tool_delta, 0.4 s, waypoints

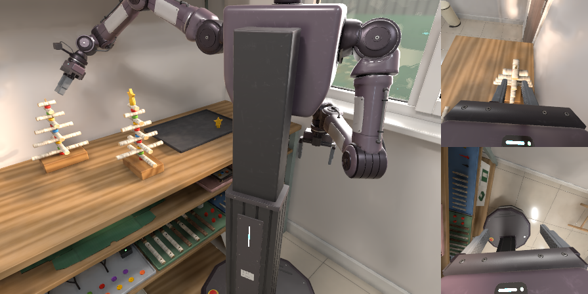R 386 582 997, 0 100 0, 90 0 -44, 110. L -637 304 1069, -49 74 -45, -68 0 73, 31. Base. Camera 611, -1 47 88, 100 1 0

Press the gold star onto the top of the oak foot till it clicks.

R500500500500500500500 L389468406469498536500 B500500500
